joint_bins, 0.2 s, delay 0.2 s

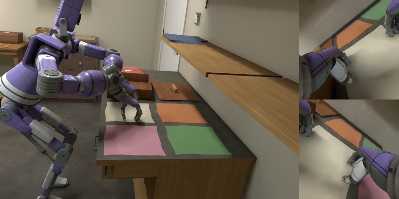R joints 100 78 -76 119 54 -57 49, 508 -308 15, 0 0 -100, 100 3 0, 44, tips 15 17 124, 21 76 125, 4 76 125, -12 77 122. L joints 112 4 -91 98 41 -94 95, 503 -117 15, 0 0 -100, -100 -3 0, 44, tips 15 -17 124, 22 -77 125, 4 -76 125, -12 -76 122. Torso joints 312. Base. Camera 436 -1433 585, 13 92 -38, 99 -11 9

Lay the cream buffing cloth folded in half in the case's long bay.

128 128 128 128 128 128 128 56 126 110 133 128 137 130 128 132 130 128 130 128 128 128 128 128 128 128 128 51 126 149 135 128 118 131 127 124 130 128 127 128 128 128 128 128
